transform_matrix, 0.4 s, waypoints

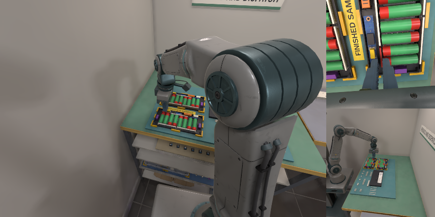R 449 236 57, -1 -1 -100, -100 8 1, 7. Base. Camera 3 165 516, 69 13 -72, 18 -98 0
matrix: -0.084 -0.996 -0.006 0.449 -0.996 0.084 -0.006 0.236 0.007 0.005 -1.000 0.057; gripper: 0.007
base: 0.000 0.000 0.000

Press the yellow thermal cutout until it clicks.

matrix: -0.084 -0.996 -0.005 0.463 -0.996 0.084 -0.006 0.223 0.006 0.004 -1.000 0.053; gripper: 0.000
